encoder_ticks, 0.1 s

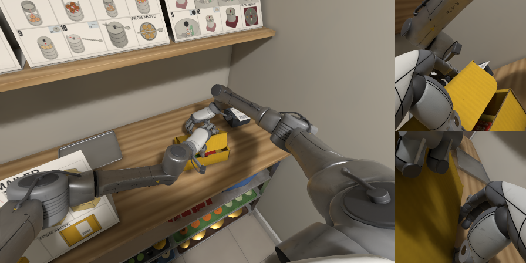R joints 46 42 -37 62 102 -67 -70, 713 -280 59, 3 17 -98, 22 96 17, 40, tips 14 22 135, 25 78 135, 6 79 135, -11 79 131. L joints 63 12 -93 81 -26 -31 104, 574 -280 126, 30 -48 -83, -50 66 -56, 104, tips 9 10 133, 25 -112 135, 7 -112 136, -11 -113 132. Torso joints 858. Base. Head -23 45. Camera 132 -34 699, 65 -28 -71, -39 -92 0
2570,2531,1623,2757,3211,1281,1249,40,14,22,135,25,78,135,6,79,135,-11,79,131,2763,2183,989,2967,1757,1699,3227,104,9,10,133,25,-112,135,7,-112,136,-11,-113,132,858,0,0,2048,1786,2556

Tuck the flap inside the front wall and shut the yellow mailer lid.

2569,2531,1623,2758,3212,1280,1246,40,14,22,135,26,78,135,6,79,136,-11,79,132,2817,2173,951,2954,1825,1698,3202,102,10,7,134,25,-112,135,7,-112,136,-11,-113,132,858,0,0,2048,1786,2556
